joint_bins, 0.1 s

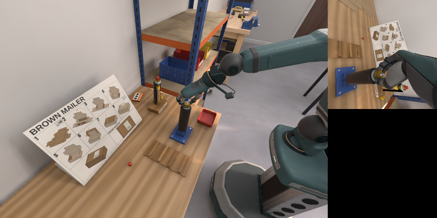R joints -11 7 104 28 -26, 597 103 1006, 16 -24 -96, 85 52 1, 18, tips 12 29 124, 25 62 125, 7 63 125. Torso joints 486. Base. Camera 526 598 1440, 24 -68 -70, -93 -36 3

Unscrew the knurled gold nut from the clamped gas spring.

128 128 128 128 128 9 128 128 128 128 128 128 128 128 128 128 128 128 128
